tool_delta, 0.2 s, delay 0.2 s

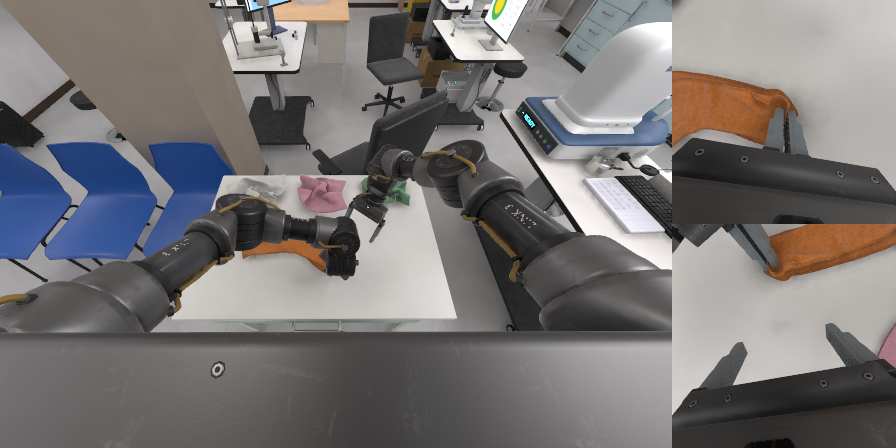R 83 698 417, -33 86 -38, -77 -1 64, 108. L -6 736 305, -8 92 38, 73 31 -61, 4. Base. Camera 1553, 0 85 53, 100 0 0

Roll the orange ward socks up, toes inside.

R499501500500500500500 L502497496494501498502 B500500500
